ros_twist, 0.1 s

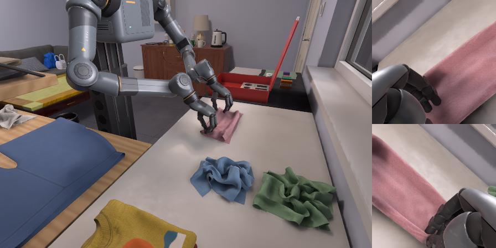R 501 -122 776, 3 1 -100, 100 6 3, 0, tips 16 45 121, 24 57 124, 6 57 123, -13 54 121. L 510 83 783, 2 -2 -100, -100 5 -2, 29, tips 16 -24 123, 26 -69 124, 6 -69 124, -15 -70 121. Base. Camera 718 -858 1199, -35 81 -47, 92 39 0

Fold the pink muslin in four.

right_twist: {linear: {x: 0.000, y: 0.000, z: 0.000}, angular: {x: 0.00, y: 0.00, z: 0.00}}
right_gripper: {position: 0.000}
right_thumb: {thumb_x: 0.000, thumb_y: 0.000, thumb_z: 0.000}
right_index: {index_x: 0.000, index_y: 0.000, index_z: 0.000}
right_middle: {middle_x: 0.000, middle_y: 0.000, middle_z: 0.000}
right_ring: {ring_x: 0.000, ring_y: 0.000, ring_z: 0.000}
left_twist: {linear: {x: 0.005, y: -0.002, z: 0.001}, angular: {x: 0.00, y: 0.00, z: 0.00}}
left_gripper: {position: 0.029}
left_thumb: {thumb_x: 0.000, thumb_y: 0.000, thumb_z: 0.000}
left_index: {index_x: 0.000, index_y: 0.000, index_z: 0.000}
left_middle: {middle_x: 0.000, middle_y: 0.000, middle_z: 0.000}
left_ring: {ring_x: 0.000, ring_y: 0.000, ring_z: 0.000}
cmd_vel: {linear: {x: 0.000, y: 0.000}, angular: {z: 0.00}}
